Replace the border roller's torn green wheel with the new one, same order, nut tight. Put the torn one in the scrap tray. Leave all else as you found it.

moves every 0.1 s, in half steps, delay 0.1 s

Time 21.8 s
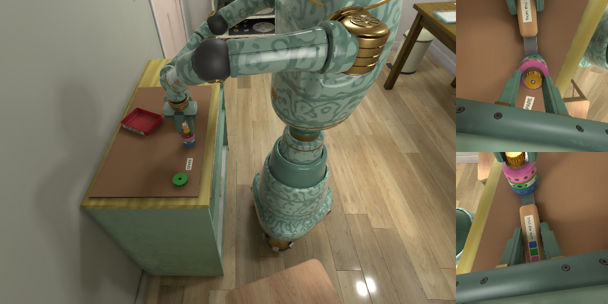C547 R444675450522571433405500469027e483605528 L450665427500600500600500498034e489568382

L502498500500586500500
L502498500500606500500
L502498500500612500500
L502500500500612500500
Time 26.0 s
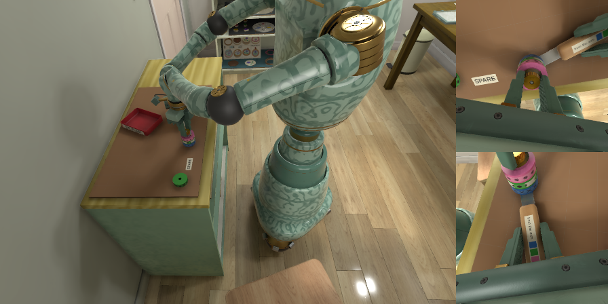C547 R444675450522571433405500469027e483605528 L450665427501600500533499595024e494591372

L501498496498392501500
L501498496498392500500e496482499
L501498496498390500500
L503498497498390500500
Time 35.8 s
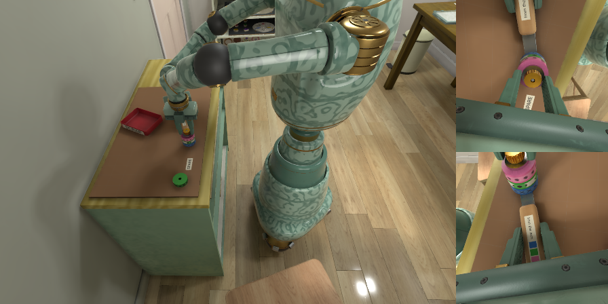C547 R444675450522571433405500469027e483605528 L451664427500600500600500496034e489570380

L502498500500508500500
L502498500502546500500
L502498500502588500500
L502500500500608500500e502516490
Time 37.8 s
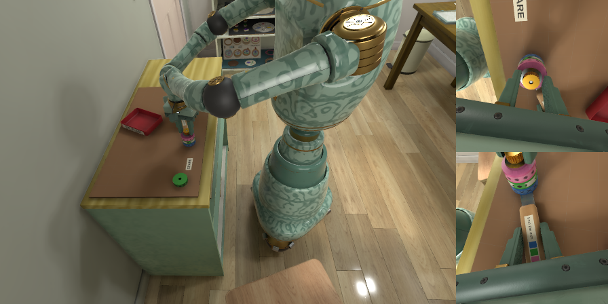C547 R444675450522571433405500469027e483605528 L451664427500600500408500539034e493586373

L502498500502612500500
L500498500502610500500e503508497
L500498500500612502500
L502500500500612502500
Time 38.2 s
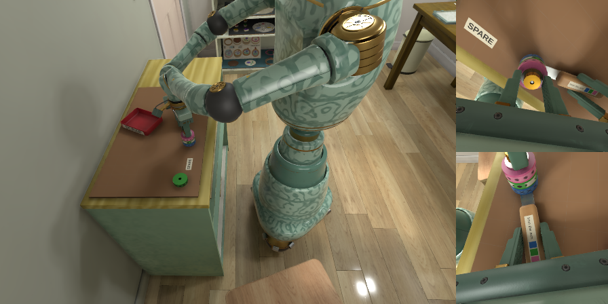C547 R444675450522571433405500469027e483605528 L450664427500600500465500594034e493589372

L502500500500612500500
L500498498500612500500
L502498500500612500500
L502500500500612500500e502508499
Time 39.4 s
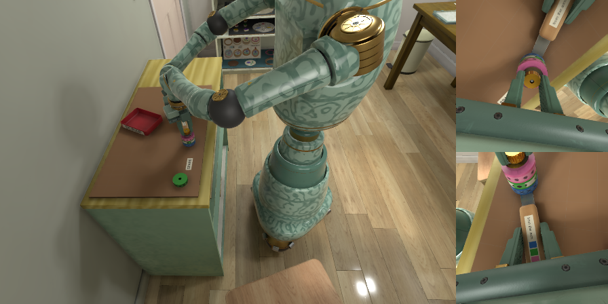C547 R444675450522571433405500469027e483605528 L451664427501600500588500548024e495594372

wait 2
L500498498500454502500
L500498498500410502500
L500498500500394500500
L500498500500390500500e496484501
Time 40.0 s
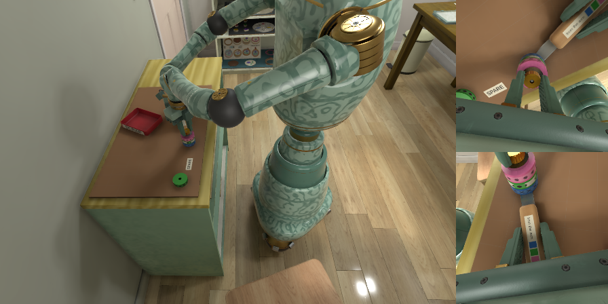C547 R444675450522571433405500469027e483605528 L451664427500600500561500579024e495593372

L500498498500390500500
L500498498498392501500
L500498498498390501500
L500498498498390500500
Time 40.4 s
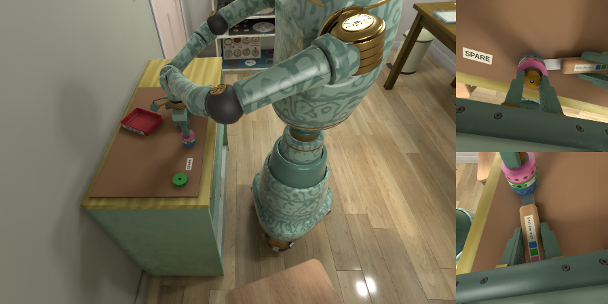C547 R444675450522571433405500469027e483605528 L451664427500600500486500599024e494590372

L500498498498390500500
L500500498498390500500e495484503
L500500498498392500500
L500500498498392500500
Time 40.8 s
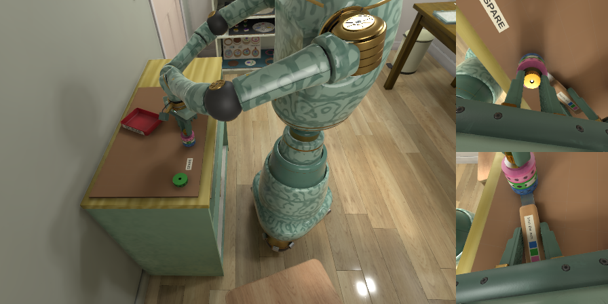C547 R444675450522571433405500470027e483605528 L451664427500600501419500558024e493588372

L500500498498390500500
L500500498498392500500e495480505
L500500498498392500500
L502500499498392500500
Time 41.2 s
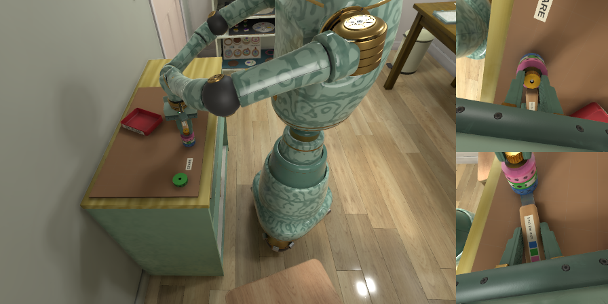C547 R444675450522571433405500470027e483605528 L451664427500600501401500483024e492585372

L502500499498390500500
L502500499498388500500
L502500499500390500500e494480509
L502500499500390500500
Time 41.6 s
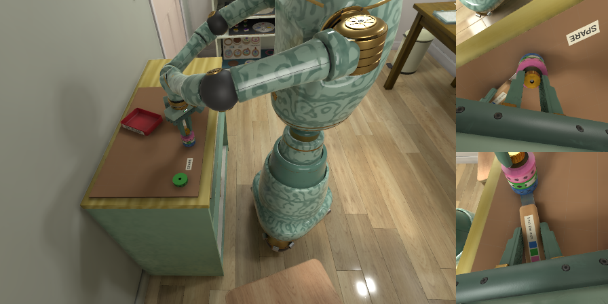C547 R444675450522571433405500469027e483605528 L451664427500600500444500417024e491582373

L502500499498390500500
L502500499499392498500
L502500499500392500500
L502500499500390500500e495476511
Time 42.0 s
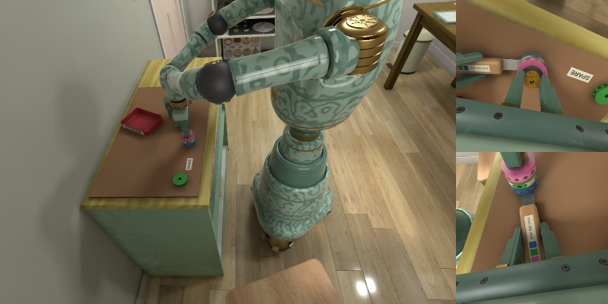C547 R444675450522571433405500469027e483605528 L451664427500600500520500402024e490578375

L502500499500390500500
L500500498498390500500
L500500498498390500500
L500500498500396500500
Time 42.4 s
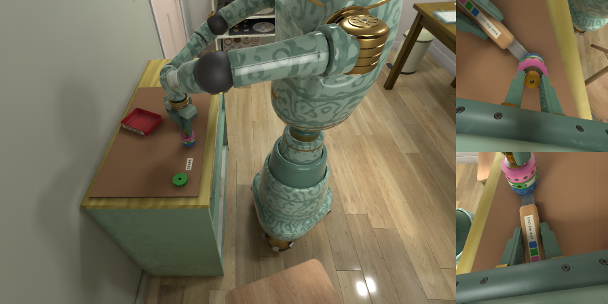C547 R444675450522571433405500469027e483605528 L451664427500600500585500447024e490573377

L500500498500420500500
L500500498498452500510
L500500498498478500500
hold
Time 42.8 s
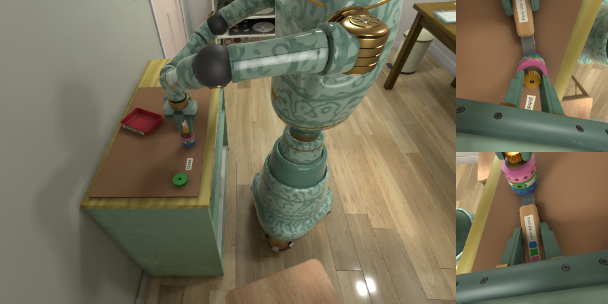C547 R444675450522571433405500469027e483605528 L451664427500600500600500494034e489570379

hold
L502498500500508502500
L502498500500546502500
L502498500500588500500e503512488
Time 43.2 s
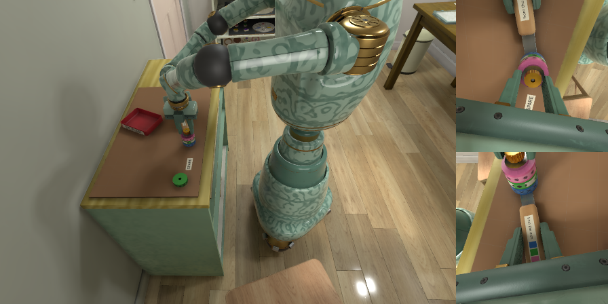C547 R444675450522571433405500469027e483605528 L451664427500600500599500490034e489570379

L502500500500608498500
L502500500500612500500
L502500500502612500500
L502498500500612500500
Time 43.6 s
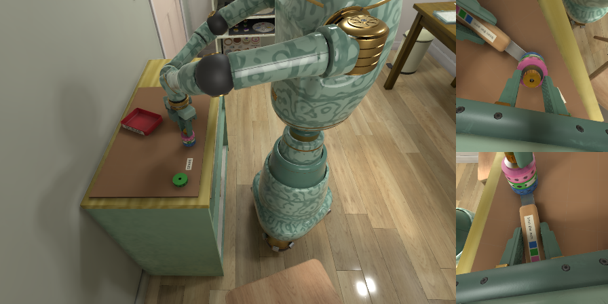C547 R444675450522571433405500469027e483605528 L451664427500600500564500423034e490574377

L500498500500610500500e504516493
L500498502500612500500
L502500500500614500500
L502500500500612500500
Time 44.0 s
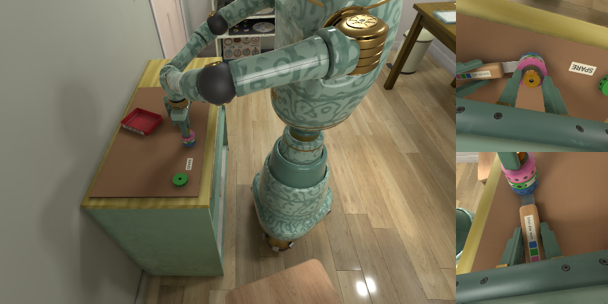C547 R444675450522571433405500469027e483605528 L451664427500600500487500401034e491578375

L502500500500612500500
L500498500502612500500e503512495
L502498500502612500500
L502498500500610500500
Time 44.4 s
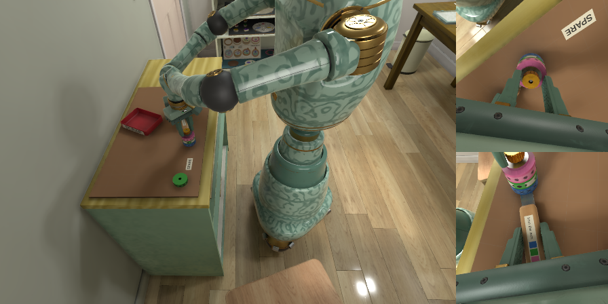C547 R444675450522571433405500469027e483605528 L451664427500600500419500442034e491582373

L502500500500612502500
L500500500500612502500
L500500500500614500500
L500500500500612500500e502510499
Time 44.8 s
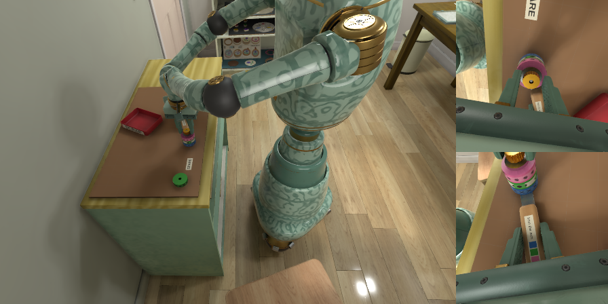C547 R444675450522571433405500469027e483605528 L451664427500600500405500531034e493587373

L502498500500610500500
L502498500500612500500
L502498500500612500500
L500498498501612502500
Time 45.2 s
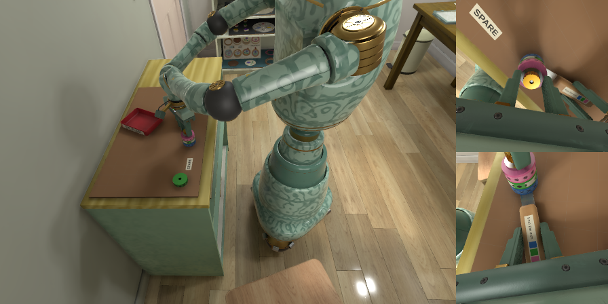C547 R444675450522571433405500469027e483605528 L451664427501600500448500585034e493588372

L502500500502614500500
L502500500500612500500
L500498502500612502500e502506500
L502498500500612502500
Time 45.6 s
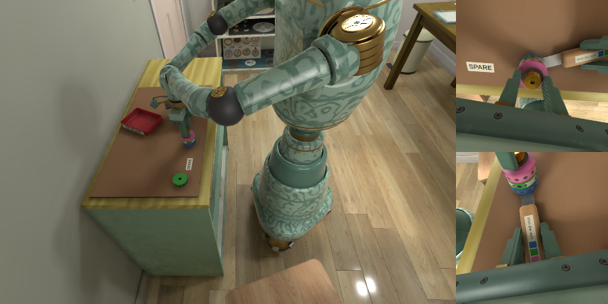C547 R444675450522571433405500469027e483605528 L451664427500600500527500596034e494592372

L502498500500610500500
L502500500500604500500
L500500500500566500500
hold
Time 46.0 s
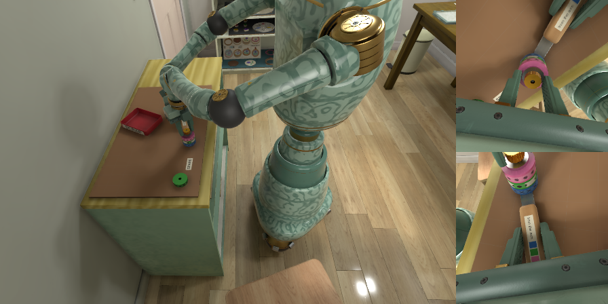C547 R444675450522571433405500469027e483605528 L451664427500600500586500551034e495594372

hold
L502498500500500500466
hold
hold
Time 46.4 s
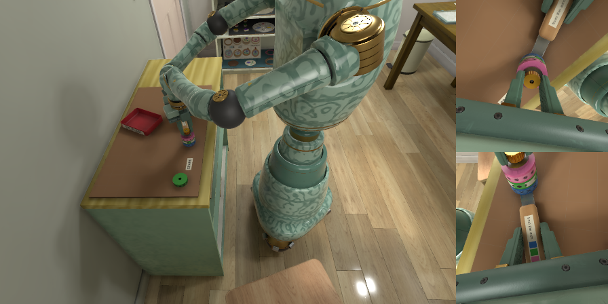C547 R444675450522571433405500469027e483605528 L451664427500600500589500546025e495594372

hold
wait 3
L500496498500494500500
L500494498500460500500
L500494500500422500500
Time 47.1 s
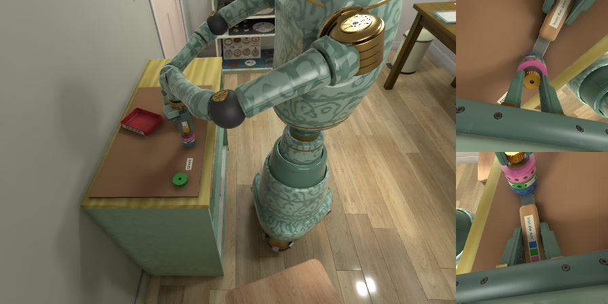C547 R444675450522571433405500469027e483605528 L451664427501600500586500551024e495594372

L500494500500402502500e494482499
L500494500500400502500
L500494498500400500500
L500496498500400500500
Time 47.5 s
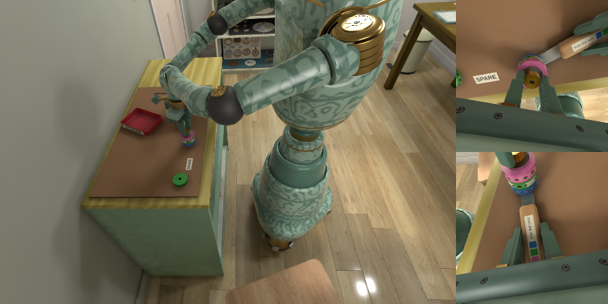C547 R444675450522571433405500469027e483605528 L451663427500600500533500594024e494591372

L500494498500402502500
L500494498500400502500
L500494498500400500500
L500494498500400500500e494480499
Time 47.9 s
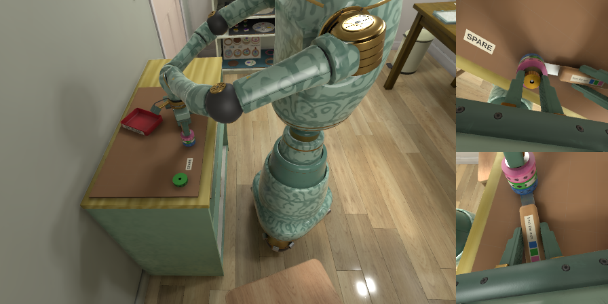C547 R444675450522571433405500469027e483605528 L451663427500600500462500592024e494590372

L500494498500402502500
L500494498500400502500
L500494498500400500500
L500494498500408500500
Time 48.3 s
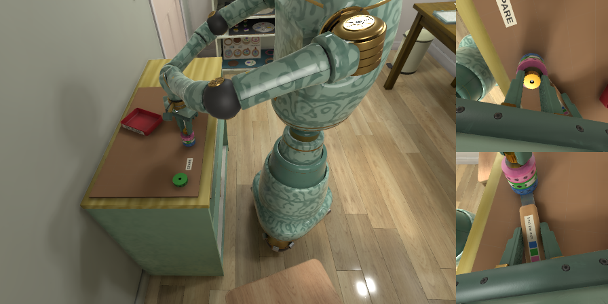C547 R444675450522570432405500469027e483605528 L451663427500600500410500544024e493587372

L500494498500440500500
hold
hold
L500494498500500502500
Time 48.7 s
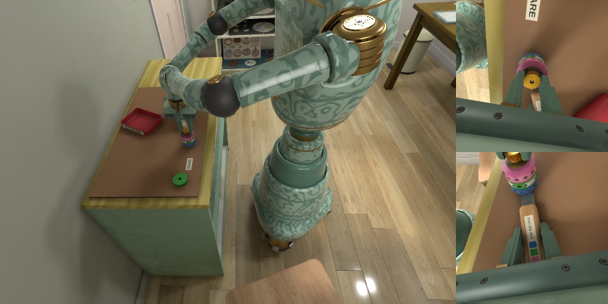C547 R444675450522570432405500469027e483605528 L451663427501600500400501510024e492585372

hold
hold
L500494498500456500500
L500494498500412500500e495480503
